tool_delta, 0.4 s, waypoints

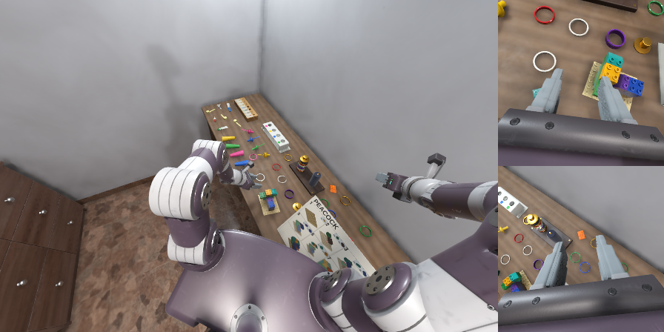R 482 488 306, 23 70 67, 94 0 -33, 43. L 42 773 468, 63 72 29, 42 0 -91, 52. Base. Camera 907, 0 80 60, 100 0 0

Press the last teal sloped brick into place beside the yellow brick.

R500500500 L444439510525495473500 B500500500
